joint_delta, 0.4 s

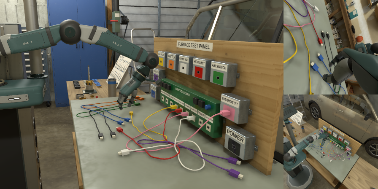R joints -85 67 49 102 143, 98 547 70, -37 -8 -93, 41 -91 -8, 18, tips 15 24 124, 15 70 125, 6 43 74. Torso joints 658. Base. Camera 1149 284 395, -92 30 -24, 31 95 0

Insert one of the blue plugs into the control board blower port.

R495527462530509501t500500500i500500500m500500500 B500500500
